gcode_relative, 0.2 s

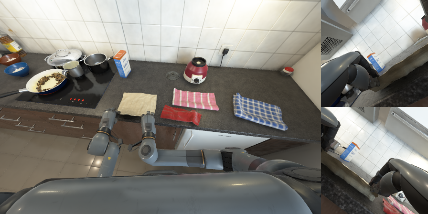R 443 65 952, 72 1 -69, 69 0 72, 0, tips 15 43 123, 24 50 125, 6 50 126, -13 47 121. L 477 244 948, 73 -5 -68, -68 5 -73, 0, tips 16 -39 124, 24 -50 125, 6 -49 125, -13 -48 121. Base. Head -2 55. Camera 122 -3 1511, 57 -2 -82, -3 -100 0

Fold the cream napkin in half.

T1 G91 G1 X12.4 Y-2.2 Z14.5 A-0.3 B5.0 C0.1 S0.0
T2 G91 G1 X11.6 Y-2.6 Z15.6 A0.0 B4.8 C0.0 S0.0
T2 M100 (thumb) 0.0 -1.0 -1.0
